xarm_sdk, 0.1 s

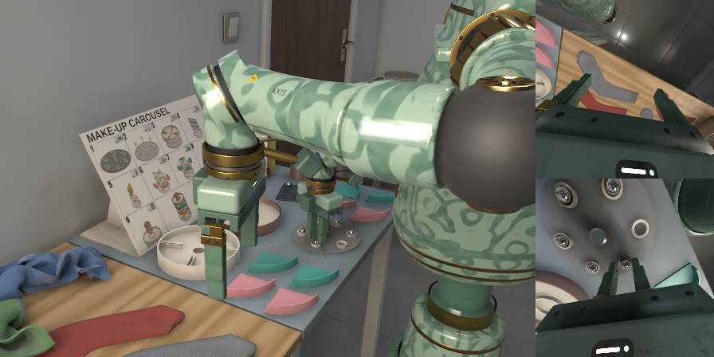R 316 -176 811, 0 0 -100, -76 65 0, 25. L 328 401 1082, -1 -1 -100, 0 100 -1, 110. Base. Camera 148 945 1440, 23 -89 -40, -96 -26 3
right.set_servo_cartesian([315.6, -176.0, 811.4, -179.9, -0.2, -130.4])
right.set_gripper_position(194)
left.set_servo_cartesian([327.9, 400.7, 1082.2, -179.2, -0.4, 179.9])
left.set_gripper_position(850)
base.move(0.0, 0.0, 0.0)

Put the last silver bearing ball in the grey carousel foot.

right.set_servo_cartesian([323.1, -190.6, 828.1, -179.9, -0.2, -131.4])
left.set_servo_cartesian([327.9, 400.6, 1082.3, -179.2, -0.4, 179.9])
base.move(0.0, 0.1, 0.0)
